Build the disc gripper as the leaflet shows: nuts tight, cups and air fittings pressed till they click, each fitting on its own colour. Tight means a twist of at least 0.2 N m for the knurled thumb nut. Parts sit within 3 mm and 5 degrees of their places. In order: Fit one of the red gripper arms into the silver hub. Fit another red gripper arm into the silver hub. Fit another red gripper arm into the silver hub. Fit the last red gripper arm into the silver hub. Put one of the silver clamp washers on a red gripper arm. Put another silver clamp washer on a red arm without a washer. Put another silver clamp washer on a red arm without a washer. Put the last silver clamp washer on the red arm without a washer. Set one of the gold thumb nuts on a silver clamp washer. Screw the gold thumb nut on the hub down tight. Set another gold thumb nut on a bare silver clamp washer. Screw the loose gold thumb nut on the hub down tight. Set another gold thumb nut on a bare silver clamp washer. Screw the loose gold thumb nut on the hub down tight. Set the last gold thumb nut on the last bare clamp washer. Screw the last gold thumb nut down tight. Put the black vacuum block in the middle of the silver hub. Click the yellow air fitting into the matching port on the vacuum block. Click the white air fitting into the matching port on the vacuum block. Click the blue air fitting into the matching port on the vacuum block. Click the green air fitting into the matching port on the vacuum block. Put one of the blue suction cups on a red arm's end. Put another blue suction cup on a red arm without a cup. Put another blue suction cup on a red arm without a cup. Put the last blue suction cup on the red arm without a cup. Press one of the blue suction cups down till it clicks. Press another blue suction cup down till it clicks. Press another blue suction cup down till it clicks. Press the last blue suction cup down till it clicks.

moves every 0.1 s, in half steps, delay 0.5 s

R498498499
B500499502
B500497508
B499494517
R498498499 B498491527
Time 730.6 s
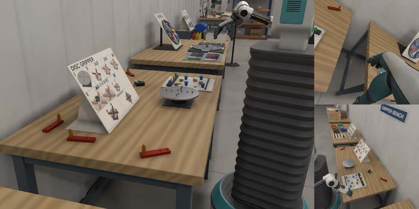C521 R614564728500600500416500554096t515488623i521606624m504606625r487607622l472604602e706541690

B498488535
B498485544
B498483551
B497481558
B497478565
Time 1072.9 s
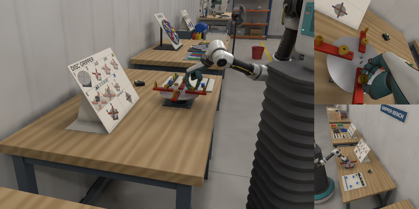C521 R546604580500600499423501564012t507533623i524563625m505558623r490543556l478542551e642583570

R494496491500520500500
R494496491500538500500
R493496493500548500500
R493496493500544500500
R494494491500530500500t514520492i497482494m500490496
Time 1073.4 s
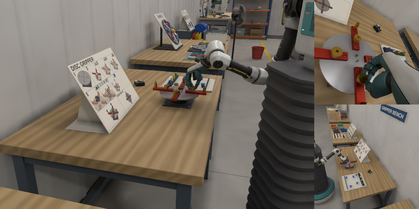C521 R547604580501600500432501573003t505541620i524564625m505555623r490543556l478542551e638585561

hold
R492496490
Rt512511496i496482494m499488494
Rt512512496m499487494
Rt512509497i496484494m499489494l500500501
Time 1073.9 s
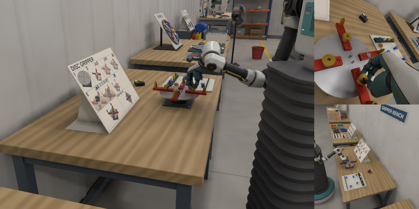C521 R547604580500600500459500591000t503546618i524563625m506555622r490543556l478542551e632586553

R494500491497496501500t510495502i498494497m499498497r500498504l500500502
Rt507477506i499506499m500510499r500496505l500499505
Rt508469507i500511499m500515500r500498508l501496506
R495492489t510465508i500512500r500499506l501498506
R497480491498498499500t511466507i500507501
R495460504498500499500t513475503i500501500r500500502l501500502
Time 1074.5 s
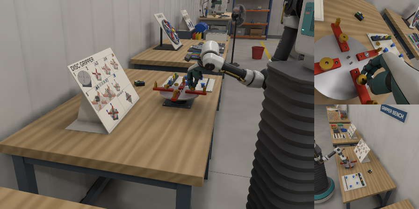C521 R547603580500600501462499593000t505552617i524562626m507557625r490543556l478542551e629586552

R491434528500504500500t503497501i500499500
R488430557500510500500t499507500
R482446592500514500500t496510500
R478468615500518500500
R475482628501520498500
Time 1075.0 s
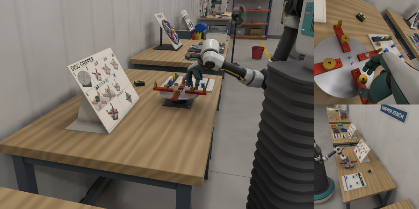C521 R546600579500600500461500592042t515516624i524574626m507573625r490540565l478539559e629586551

R475492628501520498500
R473494626500520500500
R475498628502522501500
R475504628502522501500
R477522624502522501500
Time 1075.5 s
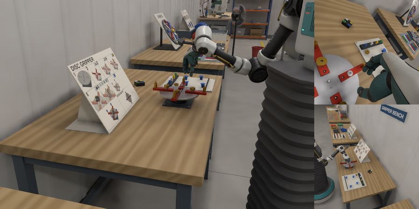C521 R542589599500600499472501596037t515520625i524573625m507573625r490540566l479539559e621579573

R477544617502520501500
R482568592502518501500
R489584555502514501500
R495590526503512502500
R499580504
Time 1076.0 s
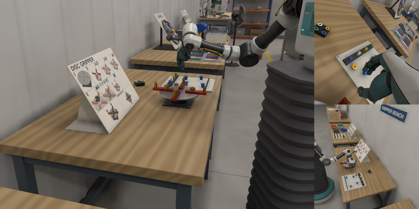C521 R535589631501600499489501599037t515521625i524573625m507573625r490540566l479539559e615565593

R501556496503502499500
R500528493
hold
R502498497502500501500
hold
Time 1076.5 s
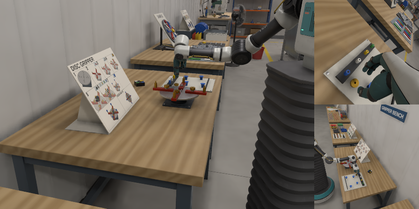C521 R531607649500600499504501600037t515521625i524573625m507573625r490540566l479539559e605561591

hold
hold
hold
R501494498
hold
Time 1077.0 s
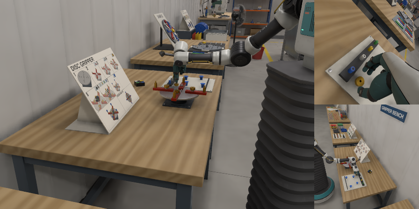C521 R531613648500600500504500600037t515521625i524573625m507573625r490540566l479539559e604563588

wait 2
R502508497
R502520497501500503500
R502526497
R504520498
R502512497
R502508497
hold
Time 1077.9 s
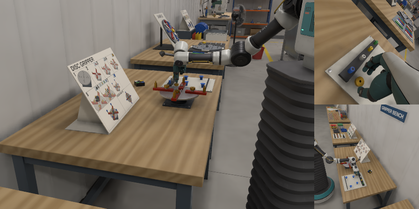C521 R531614648500600500504500600037t515521625i524573625m507573625r490540566l479539559e604563588

hold
R503496499
hold
hold
hold
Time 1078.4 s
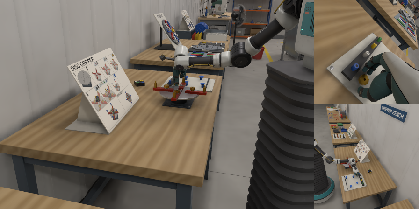C521 R531619648499600500504500600037t515521625i524573625m507573625r490540566l479539559e603564586

Rt500506500i500495500m500495500
hold
Rt500506500i500495500m500495500
Rt500506500i500495500m500495500
Rt500506500i500495500m500495500
Rt500506500i500495500m500495500
Rt500502499i500499500m500499500
Rt500507498i500498499m500497499
